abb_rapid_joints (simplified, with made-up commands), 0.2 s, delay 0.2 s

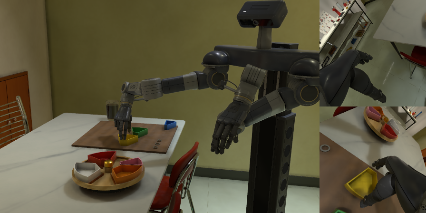R joints 34 81 99 70 -61 -107 -139, 327 -565 64, 0 0 -100, 83 56 0, 96, tips 14 -9 124, 24 102 125, 7 102 125, -10 40 66, -21 39 59. L joints -48 65 48 110 -48 -106 -31, 493 144 243, 0 0 -100, -100 -1 0, 96, tips 15 12 123, 21 -106 124, 4 -106 125, -12 -107 122, -28 -104 102. Torso joints 582. Base. Camera 1372 729 627, -68 -69 -25, -71 70 1
T_ROB_R: MoveAbsJ [34.2,81.3,99.0,70.2,-60.7,-106.9,-138.5], v10, fine, tool0;
T_ROB_R: g_MoveTo 96.0;
T_ROB_R: Set_thumb [14.5,-9.2,123.9];
T_ROB_R: Set_index [23.8,102.4,125.3];
T_ROB_R: Set_middle [6.5,102.5,125.0];
T_ROB_R: Set_ring [-10.3,40.0,66.0];
T_ROB_R: Set_little [-21.3,38.8,59.4];
T_ROB_L: MoveAbsJ [-48.4,64.9,47.8,110.0,-48.1,-105.9,-30.5], v10, fine, tool0;
T_ROB_L: g_MoveTo 96.0;
T_ROB_L: Set_thumb [15.1,12.0,123.1];
T_ROB_L: Set_index [21.1,-105.7,124.2];
T_ROB_L: Set_middle [4.0,-106.2,125.3];
T_ROB_L: Set_ring [-12.5,-106.9,121.5];
T_ROB_L: Set_little [-28.1,-104.4,102.2];
Set_torso [582.4];
Set_base [0.0,0.0,0.0];

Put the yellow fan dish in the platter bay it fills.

T_ROB_R: MoveAbsJ [34.6,79.3,99.8,68.8,-59.2,-105.3,-138.8], v40, fine, tool0;
T_ROB_R: Set_thumb [14.5,-9.3,124.1];
T_ROB_R: Set_index [23.7,101.7,125.2];
T_ROB_R: Set_middle [6.5,102.2,125.5];
T_ROB_R: Set_ring [-10.4,40.3,66.0];
T_ROB_R: Set_little [-21.0,38.6,59.3];
Set_base [0.2,0.0,0.0];
